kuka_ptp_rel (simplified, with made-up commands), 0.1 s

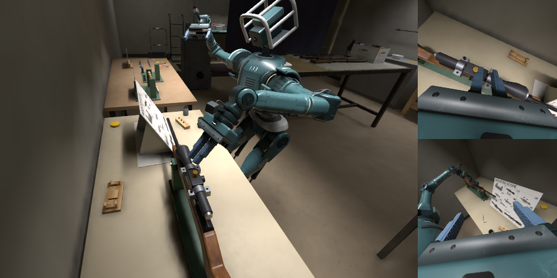R joints 75 84 -24 121 -47 65 -4, 343 -219 472, 46 81 -36, 85 -52 -8, 110. L joints 128 75 -120 83 -97 58 22, 566 547 273, 67 16 -73, 22 -98 -1, 18. Torso joints 333. Base. Camera 699 972 629, -31 -77 -55, -94 33 7

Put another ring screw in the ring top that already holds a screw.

L: PTP_REL {A1 -0.02, A2 0.97, A3 0.58, A4 4.29, A5 -0.58, A6 0.60, A7 1.19}
